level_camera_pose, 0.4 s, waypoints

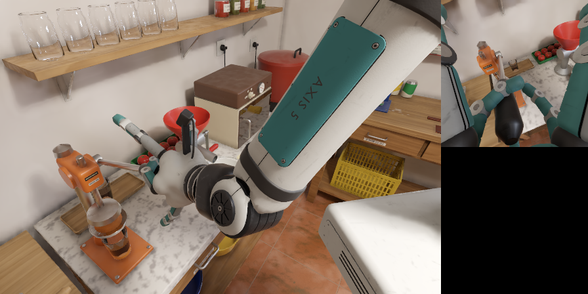R -130 314 374, -63 34 70, 47 88 -1, 155, tips 0 -118 127, 112 -36 129, 12 17 147, -69 95 129, 16 -14 123. Camera 1607, -1 59 81, 100 1 0
R467578344437534570547588499155t500500500i500500500m500500500r500500500l500500500

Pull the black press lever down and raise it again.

R468582343438534570549587501155i500499500l505512490
